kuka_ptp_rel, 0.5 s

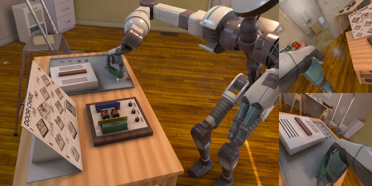R joints 111 88 -81 132 56 -109 124, 516 -523 60, 0 0 -100, 10 -99 0, 67, tips 21 -1 153, 21 117 155, 9 55 80. L joints 130 70 -66 129 76 -94 61, 617 291 295, 0 0 -100, -100 -9 0, 119, tips 22 14 152, 30 -130 154, 6 -130 154. Torso joints 314. Base. Camera 1180 470 732, -54 -62 -57, -78 63 5

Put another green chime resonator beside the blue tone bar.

R: PTP_REL {A1 7.15, A2 -6.80, A3 -2.71, A4 -0.28, A5 -1.23, A6 2.65, A7 -11.92}
R: GRIP(52.0)
L: PTP_REL {A1 0.10, A2 -0.03, A3 0.06, A4 0.03, A5 0.07, A6 -0.11, A7 0.04}
